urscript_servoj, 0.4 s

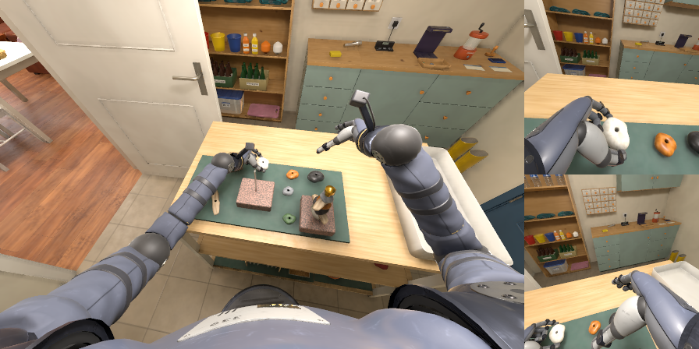R joints 21 42 -13 136 -157 93 -87, 515 -241 308, 46 45 -77, 71 -71 0, 96, tips 15 -12 123, 21 106 124, 4 106 125, -13 107 122, -28 104 102. L joints 33 7 -40 72 31 -42 49, 634 -49 82, 2 -66 -75, -100 -5 1, 40, tips 14 -8 124, 15 -82 125, 6 -43 66, -10 -40 58, -21 -39 53. Torso joints 830. Base. Head -5 53. Camera 125 -6 683, 60 -5 -80, -9 -100 0
servoj([0.3611, 0.7284, -0.2241, 2.3716, -2.7419, 1.6196, -1.5126]) # right
rq_move(0) # right
set_thumb([0.015, -0.012, 0.123]) # right
set_index([0.021, 0.106, 0.124]) # right
set_middle([0.004, 0.106, 0.125]) # right
set_ring([-0.013, 0.107, 0.122]) # right
set_little([-0.028, 0.104, 0.102]) # right
servoj([0.5777, 0.1267, -0.6936, 1.2577, 0.5350, -0.7333, 0.8639]) # left
rq_move(149) # left
set_thumb([0.014, -0.008, 0.124]) # left
set_index([0.015, -0.082, 0.125]) # left
set_middle([0.006, -0.043, 0.066]) # left
set_ring([-0.010, -0.040, 0.058]) # left
set_little([-0.021, -0.039, 0.053]) # left
set_torso([0.830])
set_base([0.000, 0.000, 0.0000])
set_head([-0.0883, 0.9292])

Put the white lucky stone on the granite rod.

servoj([0.3591, 0.7280, -0.2257, 2.3718, -2.7451, 1.6183, -1.5118]) # right
servoj([0.5262, 0.1141, -0.7629, 1.6424, -0.0390, -1.1593, 1.5692]) # left
rq_move(188) # left
set_thumb([0.016, -0.025, 0.123]) # left
set_index([0.017, -0.065, 0.123]) # left
set_middle([0.006, -0.044, 0.062]) # left
set_ring([-0.010, -0.042, 0.056]) # left
set_little([-0.021, -0.040, 0.052]) # left
set_torso([0.831])
set_base([0.000, 0.000, 0.0002])
set_head([-0.0871, 0.9287])
